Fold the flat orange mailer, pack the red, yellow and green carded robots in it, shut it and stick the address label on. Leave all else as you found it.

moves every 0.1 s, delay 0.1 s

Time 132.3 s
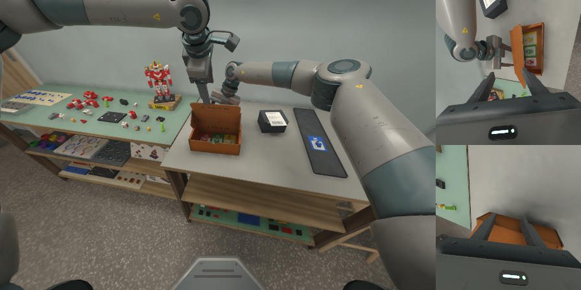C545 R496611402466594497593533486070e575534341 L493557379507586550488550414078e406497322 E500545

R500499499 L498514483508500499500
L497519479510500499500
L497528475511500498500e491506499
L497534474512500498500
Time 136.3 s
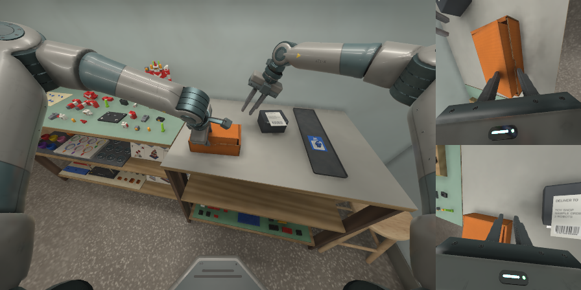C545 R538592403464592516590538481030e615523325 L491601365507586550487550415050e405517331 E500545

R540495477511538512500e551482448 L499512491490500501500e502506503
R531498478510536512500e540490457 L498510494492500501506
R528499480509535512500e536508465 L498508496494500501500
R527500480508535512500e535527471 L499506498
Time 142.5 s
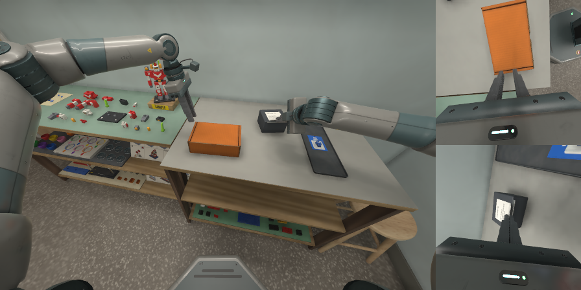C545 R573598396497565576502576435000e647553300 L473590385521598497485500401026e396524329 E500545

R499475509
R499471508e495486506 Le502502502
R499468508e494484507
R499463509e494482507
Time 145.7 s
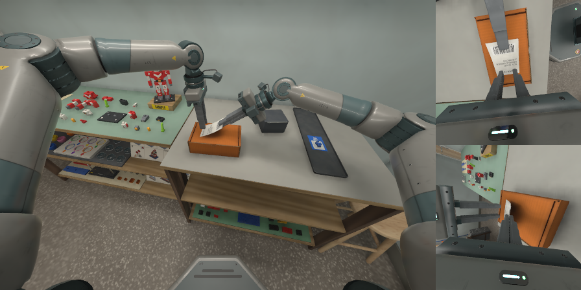C545 R505594377422562510561579492000e626561320 L487597379506600499487500401026e413521334 E500545

R509514497 L505524498501500505500
R505508498 L501518498
L500511499
R501501499500500500514
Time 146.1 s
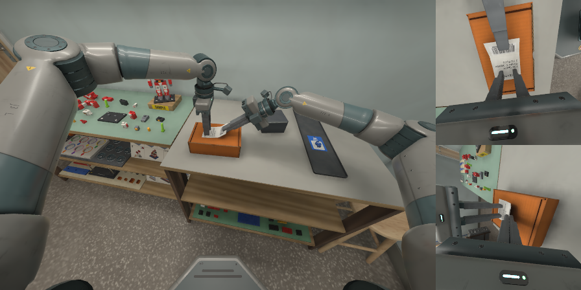C545 R507599376422561510561579492000e628563318 L489604379500600500487500401026e417523336 E500545

R501500499
hold
hold
R501498499
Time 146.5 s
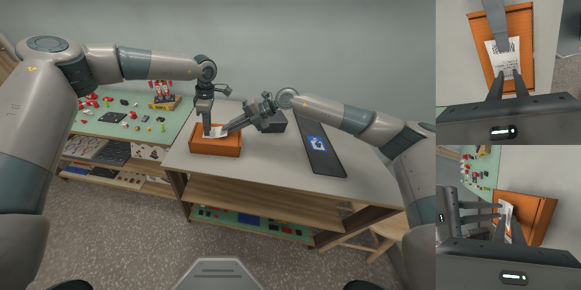C545 R508599376422561510561579492014e628563318 L490604379500600501487501401026e417523336 E500545

R505495499
R512489498 L502501498
R522482497 L508493497
R534473495 L517489496
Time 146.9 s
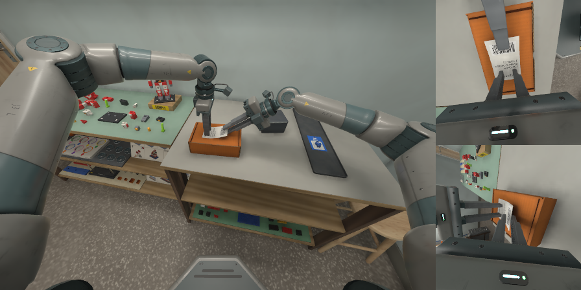C545 R510597376422562510561579492014e631562317 L490604379500600501487501401026e418523336 E500545

R546464493 L526490495
R553460491 L526498495
R556461490 L518509496
R552468491500500500540e526485472 L509513498
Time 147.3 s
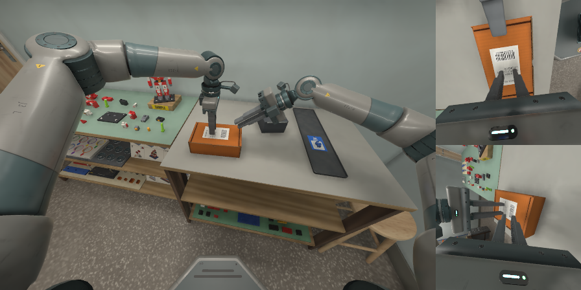C545 R525586374422561511561579492014e640557308 L497602378500600500487500401026e424523337 E500545

R545474493500500500540 L502510499
R533483494500499499538 L503500498
R519491497 L510491497
L518487496
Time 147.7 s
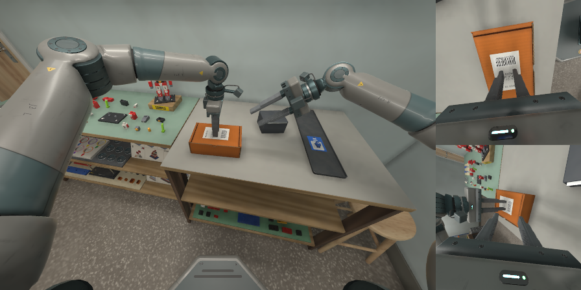C545 R539579372422561511561579492060e646555302 L499605378500600501487501401026e424524338 E500545

R502498499500500500500 L525489496
L524499495
L516511496
L508515498
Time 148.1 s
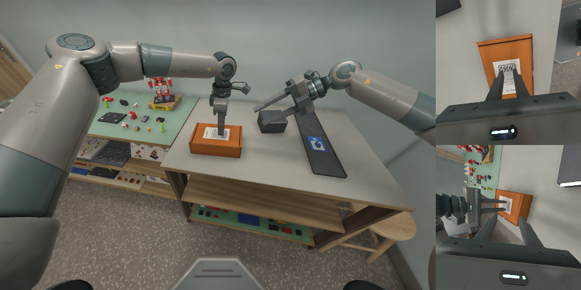C545 R541578372422562510561579492060e646554300 L507602376500600500487500401026e432523339 E500545

hold
hold
R499500500
hold
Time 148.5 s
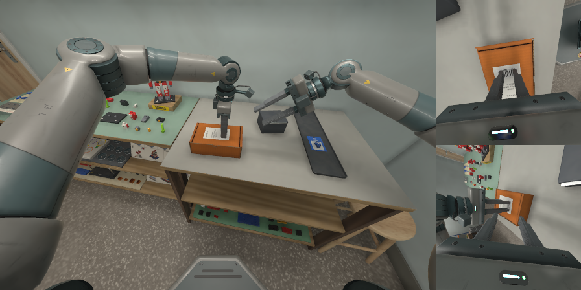C545 R541578372422562510561579492060e647554301 L508605376500600501487501401026e432524339 E500545

hold
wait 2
L500492499
L497479499499500499500
L484463501499500497500
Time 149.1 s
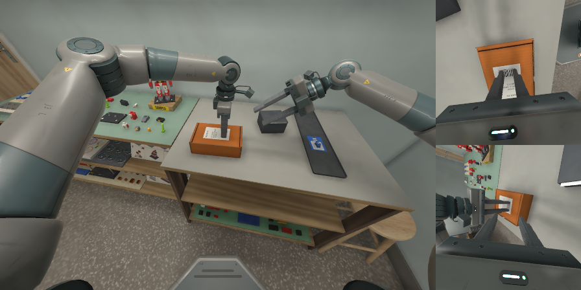C545 R541579372422562510561579492060e646554301 L508604376500600501487500401026e432524339 E500545

L467454502499500495500
L451455505499500492500e447485486
L441462506499500490534e438491483
L436468508499500489500
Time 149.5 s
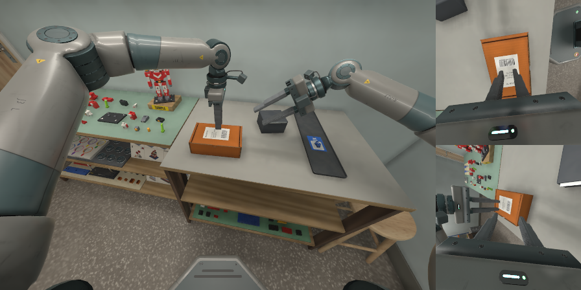C545 R541578372422562510561579492060e646554301 L498590378506600499487500401026e417517334 E500545

L435471507498500490500
L441473506498500491500
L450478505499500493500
L468485503499500495500
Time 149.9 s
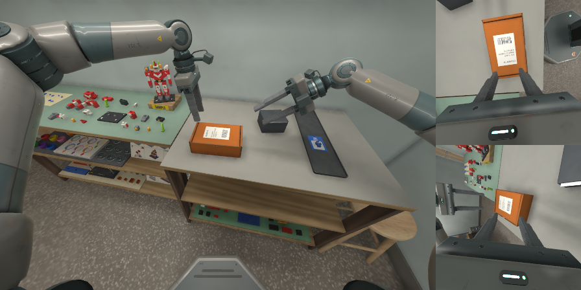C545 R541578372422562510561579492060e647554300 L478580380518598498487500401060e397518327 E500545

L483493501
hold
hold
hold
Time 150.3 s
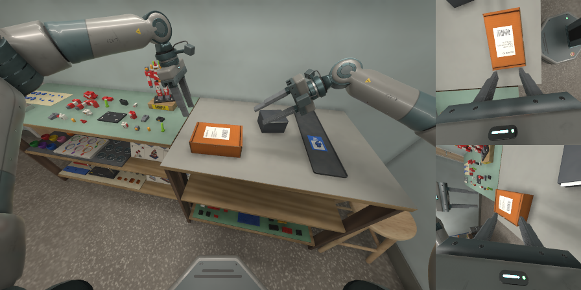C545 R541578372422562510561579492060e647554300 L471578381521598497487500401060e394518326 E500545

hold
hold
hold
hold
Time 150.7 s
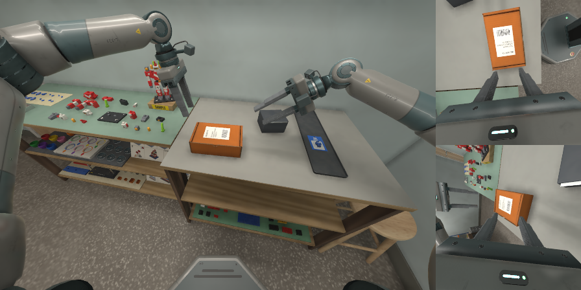C545 R541578372422562510561579492060e647554301 L471578381521598497487500401060e394518326 E500545

hold
hold
hold
hold
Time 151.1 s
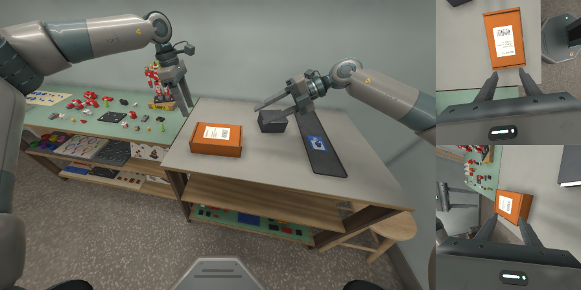C545 R541578372422562510561579492060e647554300 L471578381521598497487500401060e394518326 E500545

done
